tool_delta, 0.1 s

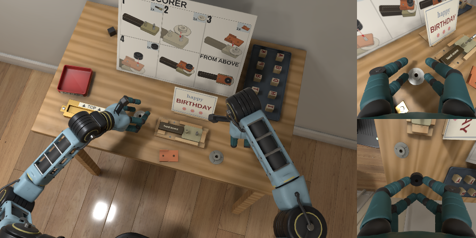R 189 1044 344, 14 99 -2, 15 0 99, 21, tips 18 -18 131, 19 19 131, -19 6 127, -19 -6 127. L -124 1113 445, 61 65 46, 61 0 -79, 33, tips 19 25 131, 19 -24 131, -19 -24 131, -19 24 131. Base. Camera 1964, 0 94 35, 100 0 0

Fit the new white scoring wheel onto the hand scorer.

R500500500500500500485t500513496i500478491m500493497r500507496 L500500500500500500505t500503500i500497500m500497500r500503500 B500500500
